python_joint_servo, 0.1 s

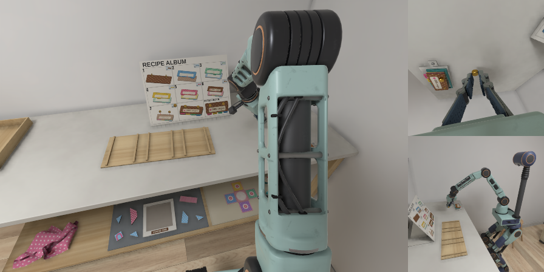R joints 3 33 -3 94 -43 42 -92, 624 -191 85, 26 -51 -82, 90 44 1, 17. Torso joints 237. Base. Camera 3 127 580, 73 -7 -68, -10 -99 0
arm.servo_j([0.059, 0.571, -0.048, 1.638, -0.753, 0.733, -1.601])
arm.gripper.move(0.017)
torso.move(0.237)
base.move(0.000, 0.000, 0.000)

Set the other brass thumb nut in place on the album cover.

arm.servo_j([0.126, 0.531, -0.070, 1.679, -0.734, 0.731, -1.623])
arm.gripper.move(0.010)
